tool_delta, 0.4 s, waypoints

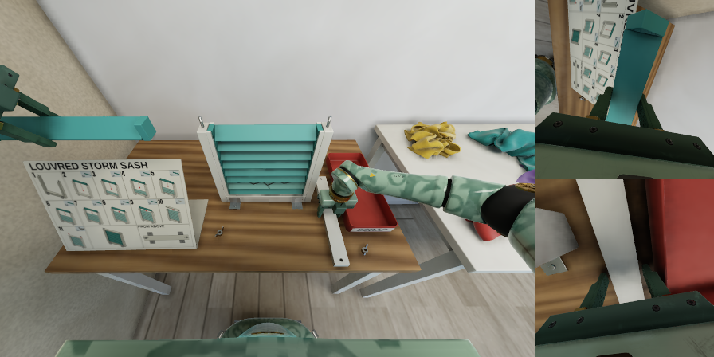R 225 586 323, 0 100 0, 100 0 0, 59. L -421 203 293, 0 91 42, 0 -42 91, 42. Base. Head 0 50. Camera 1321, 0 77 64, 100 0 0

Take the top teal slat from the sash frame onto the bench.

R499499459500500500494 L500500500500500500490 B500501500 E501500
